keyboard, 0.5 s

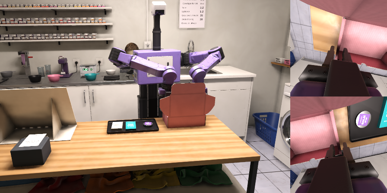R 110 446 1249, -10 99 -2, -99 -10 -12, 29. L 315 447 1266, 10 99 2, -99 10 -11, 29. Base. Camera 1384, 0 28 96, 100 1 0

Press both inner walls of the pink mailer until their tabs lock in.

R> d2 f3 s12 x29 L> d1 f1 s9 l1 x29
